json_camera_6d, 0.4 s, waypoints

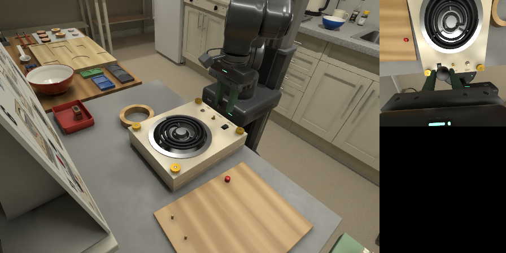R 97 -62 622, -7 76 64, -62 -54 57, 33. Base. Camera 1345, 8 -76 -65
{"arm": {"position": [0.097, -0.062, 0.622], "rotation": [-0.781, 0.355, -0.514, -0.621, -0.537, 0.571], "gripper": 0.033}, "base": [0.000, 0.000, 0.000]}

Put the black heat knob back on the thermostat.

{"arm": {"position": [0.080, -0.072, 0.656], "rotation": [-0.775, 0.361, -0.520, -0.628, -0.539, 0.561], "gripper": 0.000}, "base": [0.000, 0.000, 0.000]}
